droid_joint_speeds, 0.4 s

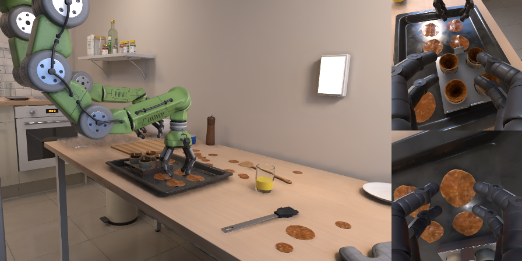R joints 2 -14 44 77 130 135 -36, 457 -211 52, 0 1 -100, -96 28 0, 44, tips 19 -30 147, 18 30 146, -18 30 146, -18 -30 147. L joints 5 8 60 18 101 -132 32, 516 43 145, -23 -80 -56, -96 27 0, 52, tips 18 34 147, 18 -34 146, -18 -34 146, -18 34 146. Torso joints 719. Base. Camera -186 -1005 372, 67 73 -17, 74 -67 3

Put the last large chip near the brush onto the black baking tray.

[0.61, -0.02, 0.58, -0.33, -0.37, 0.48, -0.98, 0.61, 0.000, 0.000, 0.000, 0.000, 0.000, 0.000, 0.000, 0.000, 0.000, 0.000, 0.000, 0.000, 0.00, 0.00, 0.00, 0.00, 0.00, 0.00, 0.00, 0.59, 0.000, 0.000, 0.000, 0.000, 0.000, 0.000, 0.000, 0.000, 0.000, 0.000, 0.000, 0.000, 0.000, 0.000, 0.000, 0.000]
